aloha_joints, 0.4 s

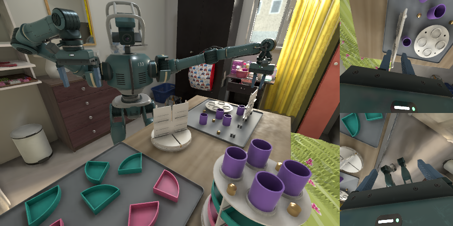R joints 135 40 -108 92 -56 102 -116, 429 -201 1068, -1 0 -100, -25 -97 0, 110. L joints 128 61 -124 34 -79 104 -87, 430 654 993, 1 -1 -100, -83 -55 0, 28. Torso joints 258. Base. Camera 1072 -52 1240, -85 27 -46, 29 96 2
[2.226, 1.060, -2.164, 0.598, -1.382, 1.813, -1.516, 0.25, 2.360, 0.698, -1.883, 1.605, -0.969, 1.774, -2.017, 1.00, 0.258, 0.000, 0.000, 0.000]

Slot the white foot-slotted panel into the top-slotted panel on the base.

[2.226, 1.070, -2.165, 0.618, -1.385, 1.804, -1.505, 0.25, 2.360, 0.698, -1.883, 1.605, -0.969, 1.774, -2.017, 1.00, 0.257, 0.000, 0.000, 0.000]
